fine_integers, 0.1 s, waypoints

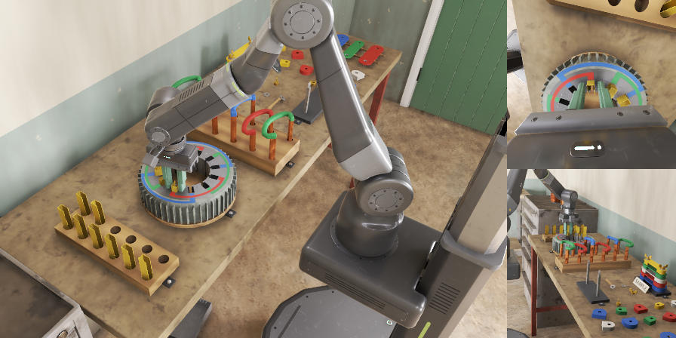R 499 184 98, -1 0 -100, 96 27 -1, 24. Base. Camera -65 776 891, 37 -64 -67, -84 -54 5
49945,18365,9836,-18957,-24929,61,2379,0,0,0

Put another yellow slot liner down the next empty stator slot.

50111,18550,12316,-18969,-24957,10,2379,74,-59,11
